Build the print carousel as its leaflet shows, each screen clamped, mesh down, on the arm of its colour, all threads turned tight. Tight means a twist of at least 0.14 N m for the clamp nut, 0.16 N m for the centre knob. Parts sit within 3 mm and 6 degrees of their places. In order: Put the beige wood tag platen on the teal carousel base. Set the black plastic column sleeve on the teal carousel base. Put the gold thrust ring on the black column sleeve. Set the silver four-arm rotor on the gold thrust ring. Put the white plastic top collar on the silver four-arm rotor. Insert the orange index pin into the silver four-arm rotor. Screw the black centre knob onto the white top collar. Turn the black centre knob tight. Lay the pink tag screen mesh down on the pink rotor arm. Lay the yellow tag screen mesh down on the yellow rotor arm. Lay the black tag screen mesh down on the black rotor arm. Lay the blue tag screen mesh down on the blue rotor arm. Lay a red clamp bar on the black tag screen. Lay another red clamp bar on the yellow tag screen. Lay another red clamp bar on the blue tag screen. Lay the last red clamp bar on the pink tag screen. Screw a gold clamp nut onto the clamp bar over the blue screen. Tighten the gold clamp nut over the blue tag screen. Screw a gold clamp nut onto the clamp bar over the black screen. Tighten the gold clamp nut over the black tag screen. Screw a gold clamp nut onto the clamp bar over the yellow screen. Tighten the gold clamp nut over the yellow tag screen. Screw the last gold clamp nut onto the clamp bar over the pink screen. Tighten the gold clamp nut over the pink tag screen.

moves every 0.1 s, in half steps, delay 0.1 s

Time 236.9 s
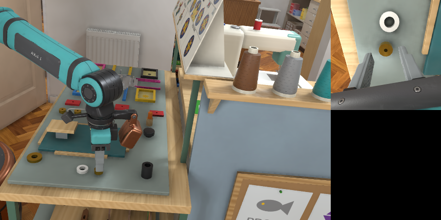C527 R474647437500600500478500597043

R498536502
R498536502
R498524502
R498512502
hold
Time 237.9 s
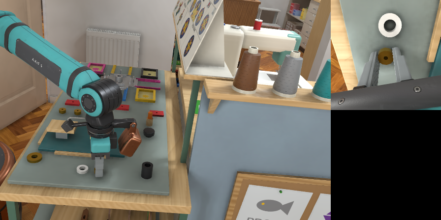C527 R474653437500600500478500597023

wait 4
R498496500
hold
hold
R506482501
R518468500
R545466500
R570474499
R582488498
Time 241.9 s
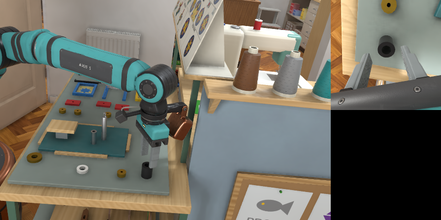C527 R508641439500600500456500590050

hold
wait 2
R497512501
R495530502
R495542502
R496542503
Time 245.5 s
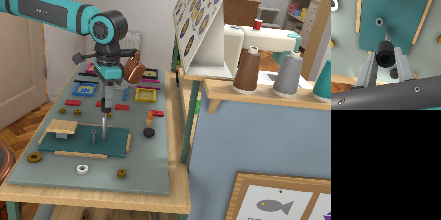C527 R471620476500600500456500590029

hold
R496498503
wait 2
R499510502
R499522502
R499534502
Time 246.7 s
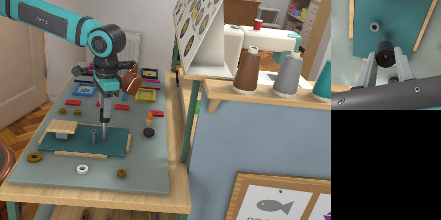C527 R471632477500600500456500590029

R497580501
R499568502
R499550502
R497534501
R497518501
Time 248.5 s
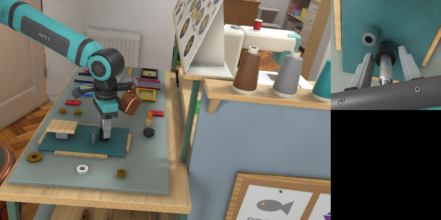C527 R471646477500600500456500590042

R497438501
R496396496
R495372488
R490380471
R487408449500500500508
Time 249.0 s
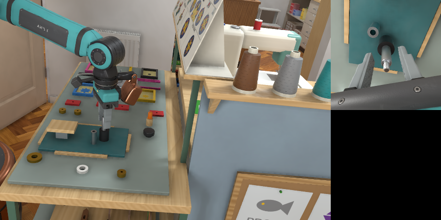C527 R470632476500600500456500590042

R480464419
R474516394
R471562374
R467588368
R468598370
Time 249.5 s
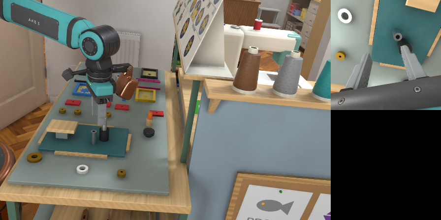C527 R467630459500600501456499590050

R468598379
R474584404
R482564433
R489540463
hold
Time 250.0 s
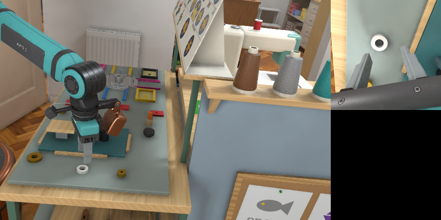C527 R462647440500600501456499590050

R496504494
hold
hold
hold
R497510501
R496522503
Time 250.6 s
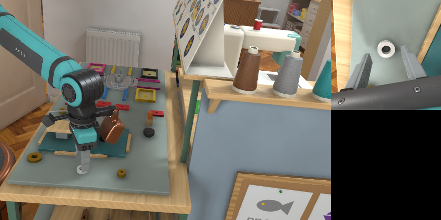C527 R462648438500600500456500590050

R496530503
R496528503
R497520501
R497510501
hold
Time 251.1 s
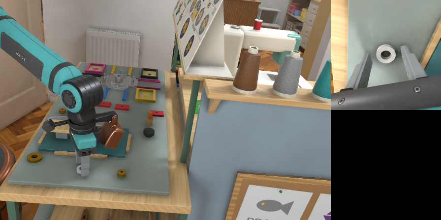C527 R462654438500600500456500590050

hold
R499496502500500500460
R499496502500500500460
R499496502500500500460
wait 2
R497498501498500499462
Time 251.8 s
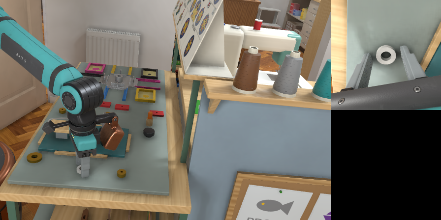C527 R462654438500600500456500590029

hold
hold
R497498501500500500500
hold
hold
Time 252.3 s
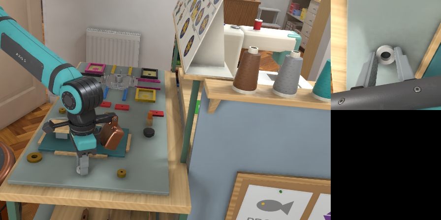C527 R462654438500600500456500590029

hold
R488484501
R477472502
R454470502
R440478504
R444496501
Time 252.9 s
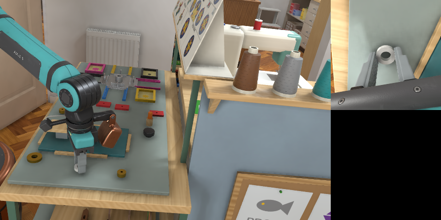C527 R458651438500600500456500590029

R459510502
R478516500
R488518501
R495512502
hold
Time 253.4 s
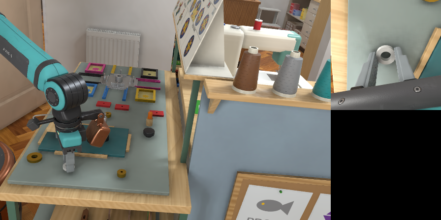C527 R452653438500600500456500590029

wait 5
R499500502
hold
hold
R499500502500500500513
hold
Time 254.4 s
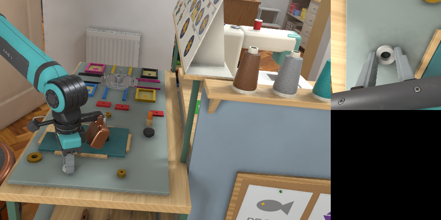C527 R452654438500600500456500590039

R497498501
hold
hold
hold
hold
R499476502
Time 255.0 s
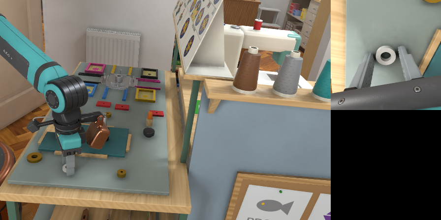C527 R452654438500600500456500590042

R495456502
R479442507500496500500
R457442514500488500500
R420460525500478500500
R391476536500470500518
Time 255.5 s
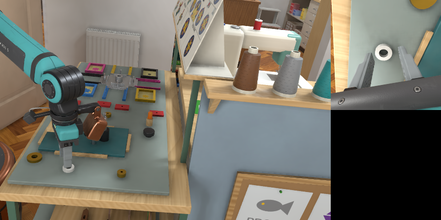C527 R447646439500600500452500588042

R376494539500466500500
R380504540500466500500
R405514530500474500500
R435518521500482500500
R464514512500490500500
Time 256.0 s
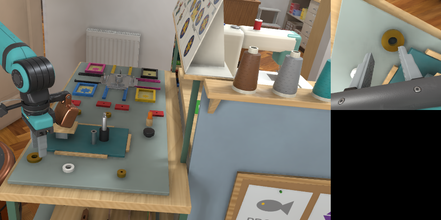C527 R428647446500600500436500577059

R482508506
hold
hold
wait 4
R499510502
R499522502
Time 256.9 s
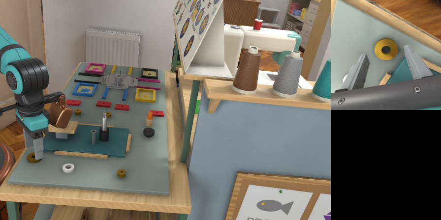C527 R426648446500600500434500575060

R497532503
R497530500
R497520500
hold
hold
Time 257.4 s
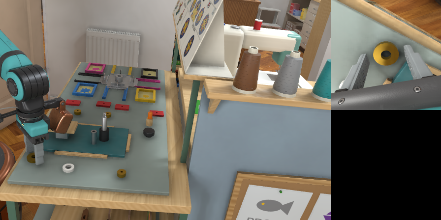C527 R426654446500600500434500575060

hold
R499498502500500500460
R499498502500500500460
R499498502500500500460
R497498503500500500461
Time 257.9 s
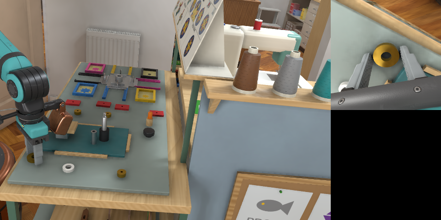C527 R426654446500600500434500575038

hold
hold
R503476505
R514456512
R542434531
R570424551
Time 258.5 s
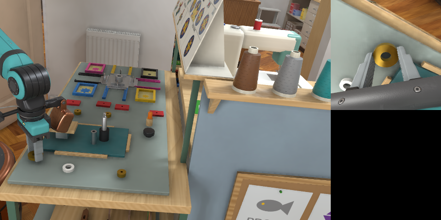C527 R427650448500600500434500575038

R595418567
R608416577
R613416580
R616414583
R616416583
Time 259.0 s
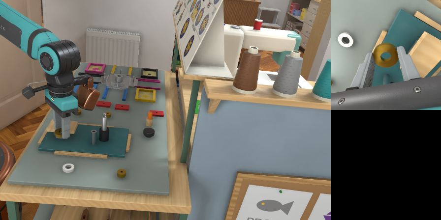C527 R447635461499600500434500575038

R616420583
R610436578
R598456570
R573484553
R548504537
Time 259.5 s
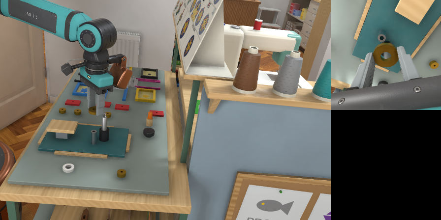C527 R467624475500600500434500575038

R524510521
hold
hold
hold
hold
R497508500
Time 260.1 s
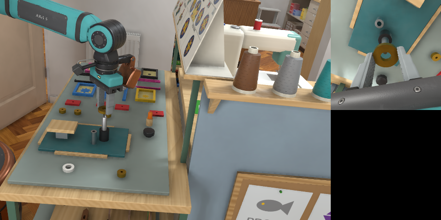C527 R471626477500600500434500575038

R498520499
R498530499
R498536499
R499546502
R497556503
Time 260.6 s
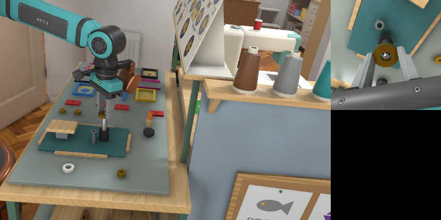C527 R471631477500600500434500575038

R497558503
R499552502
R497540500
R497528500
hold
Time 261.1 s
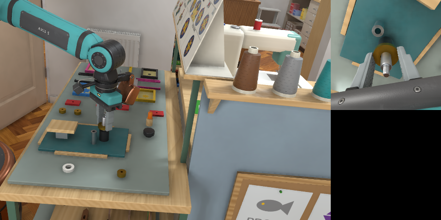C527 R471641477500600500434500575038

hold
hold
R499500502500500500514
hold
hold
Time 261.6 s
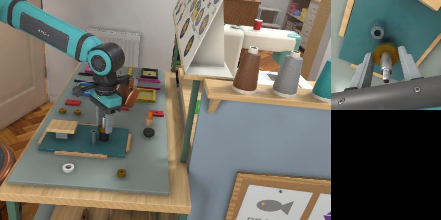C527 R471643477500600500434500575052

hold
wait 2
R503472505498504499500
R515450510498510499500
R548446524500528500500
R585462538500548500504
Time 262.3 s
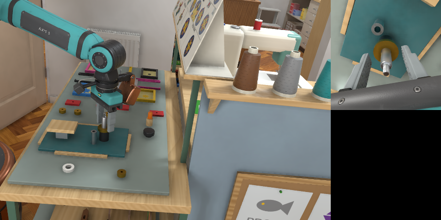C527 R473638478500600500437500578052

R621492553500568500500
R642516563500580500500
R642532566500582500500
R633542561500576500500
R604542549500560500500
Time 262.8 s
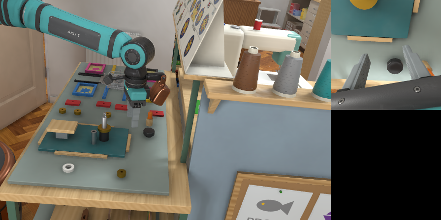C527 R497640488499600500480500598056

R570536535500542498500
R538524521500524498500
hold
R506502504
hold
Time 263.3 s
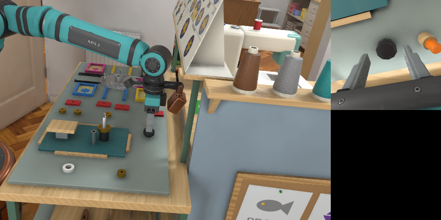C527 R506645492500600500499500600056

hold
hold
R498514502
R498530502500498500500
R498542502
R498542502
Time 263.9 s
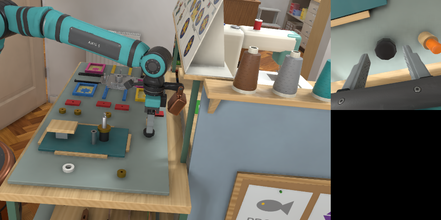C527 R507648493500600500499500600056

R496530502
hold
hold
hold
hold
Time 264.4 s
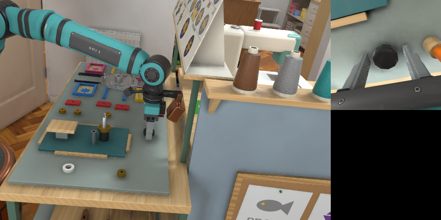C527 R506653493500600500498500600056

R498498500500500500460
R498498500500500500460
R498496500500500500460
R498496502498500500490
R498496502498500500490
R498496502500500500490
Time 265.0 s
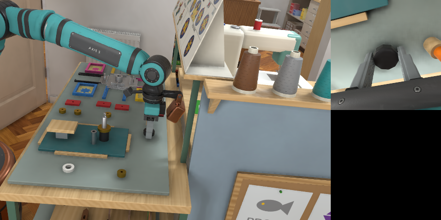C527 R506653493500600500498500600039

hold
hold
hold
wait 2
R496476506498506498500
R490452512498518498500
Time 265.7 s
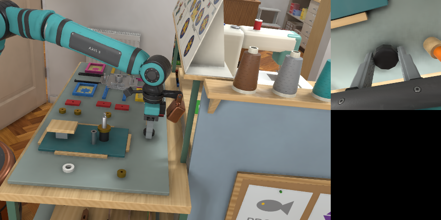C527 R506653493500600500498500600039

R476422528498542500500
R462408542500570500500
R449422557500594500500
R441448567500610500500
R440482569500612500500
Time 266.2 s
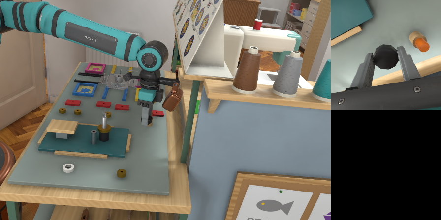C527 R501640499500600500534500594039

R445508564500606500500
R452538552500588500500
R464564541500568500500
R476568527500544500500
R485560516500526500500
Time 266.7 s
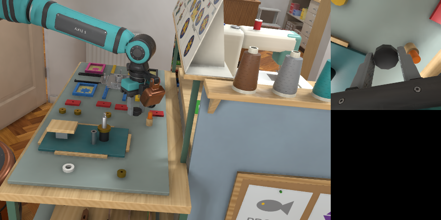C527 R492645509500600500582500558039

R492542509
R495528504
R496516502
hold
hold
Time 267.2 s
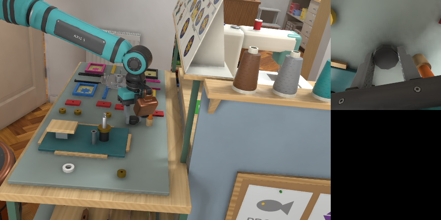C527 R491653510500600500586500551039

hold
R497498501500500500510
R497498501500500500509
hold
hold
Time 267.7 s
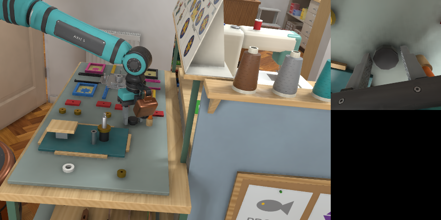C527 R491653510500600500586500551048

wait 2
R499474502
R496452502
R487432506500504500500
R471432510500510500500
R438452522500520500500
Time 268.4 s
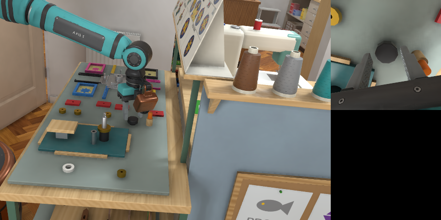C527 R490646511500600500587500550048

R406478531500530500495
R386500538500536500500
R383510538500536500500
R406518531500528500500
R434520522500520500500
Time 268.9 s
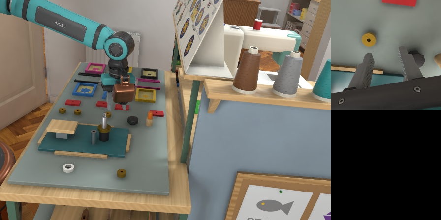C527 R472644517500600500595500531043

R462516513
hold
hold
hold
hold
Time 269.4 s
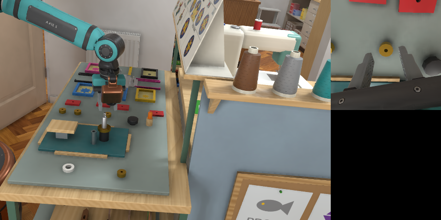C527 R467647518500600500596500527043

R499512502
R499526502
R499536502
R498536501
R498524501
R498512501
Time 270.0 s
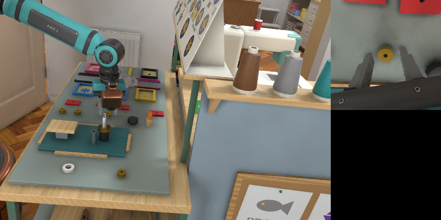C527 R467653518500600500596500527043

hold
hold
R498498501500500500460
R498498501500500500460
R498498501500500500467
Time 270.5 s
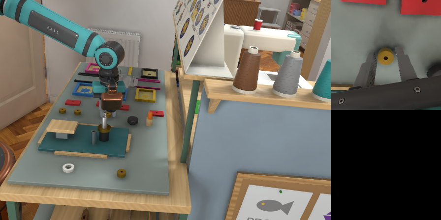C527 R467653518500600500596500527024

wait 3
R490482506
R478470511
R454466525
R430474535
R420488542
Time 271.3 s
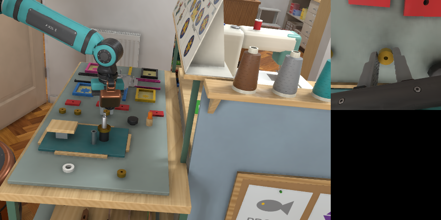C527 R464650520500600500596500527024

R423498539
R442510530
R464518519
R481520509
R491520504
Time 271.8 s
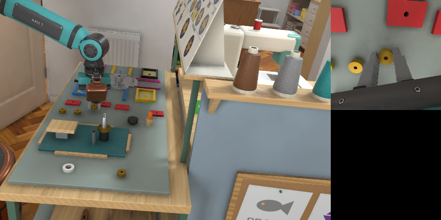C527 R452651526500600500596500527024

hold
hold
hold
hold
R498498501500500500511
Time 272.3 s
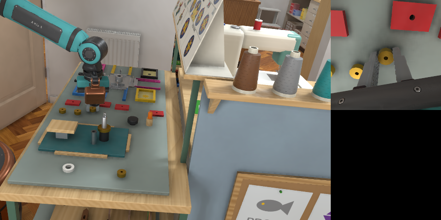C527 R452653526500600500596500527024

hold
hold
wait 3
R498472506
R502448515500502500500
R507432548500506500500
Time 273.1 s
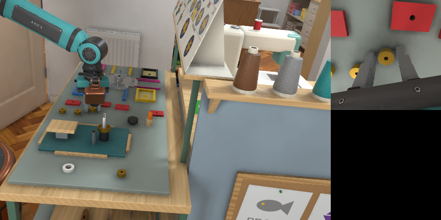C527 R452652526500600500596500527035

R515434587500508500517
R524446627500512500500
R529456652500514500500
R530466666500516500500
R532474671500516500500
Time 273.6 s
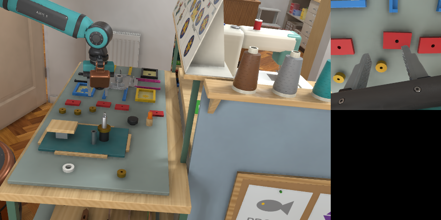C527 R456642545500600500598500520052

R531482673500516500500
R532486674502516500500
R532492675502516500500
R532496672502516500500
R530500662502516500500
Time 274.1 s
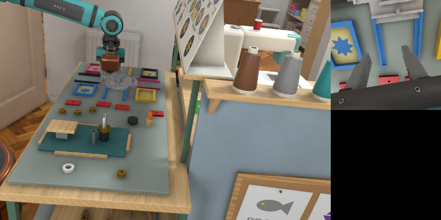C527 R462639577500600499599500510052

R527506647502514500500
R520510614502510498500
R514514579
R506510544502504498500
hold
